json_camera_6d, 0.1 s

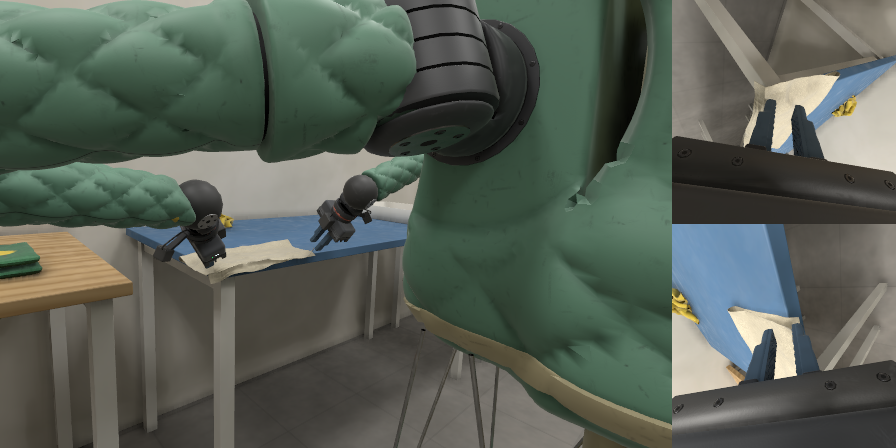R -53 53 1065, -55 64 54, 46 77 -44, 20. L -290 75 840, -21 53 82, -59 -74 32, 20. Base. Camera 1040, 4 -99 -14
{"right": {"position": [-0.053, 0.053, 1.065], "rotation": [0.696, -0.010, 0.718, 0.463, 0.771, -0.437], "gripper": 0.020}, "left": {"position": [-0.290, 0.075, 0.840], "rotation": [-0.777, 0.422, -0.467, -0.594, -0.738, 0.320], "gripper": 0.020}, "base": [0.000, 0.000, 0.000]}

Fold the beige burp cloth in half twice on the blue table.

{"right": {"position": [-0.041, 0.040, 1.054], "rotation": [0.696, -0.010, 0.718, 0.463, 0.771, -0.438], "gripper": 0.020}, "left": {"position": [-0.285, 0.065, 0.822], "rotation": [-0.776, 0.423, -0.469, -0.595, -0.738, 0.318], "gripper": 0.020}, "base": [0.000, 0.000, 0.000]}
